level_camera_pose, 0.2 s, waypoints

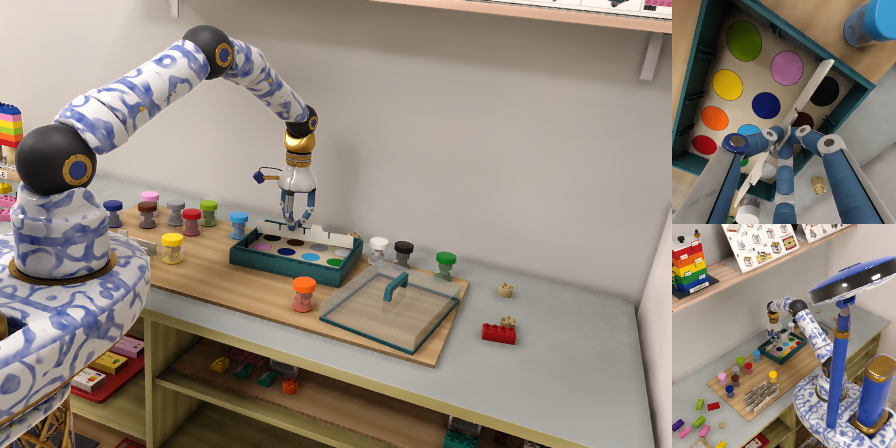R -51 542 1368, 0 100 -2, 29 2 96, 0, tips 0 -8 146, 6 5 145, -5 5 145. Base. Camera 625, 3 36 93, 100 -10 0
R487636592500600498529502596000t500500500i500500500m500500500 B500500500

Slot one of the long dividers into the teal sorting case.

R487636592500600498529502596022t500523485i477484481m523484480
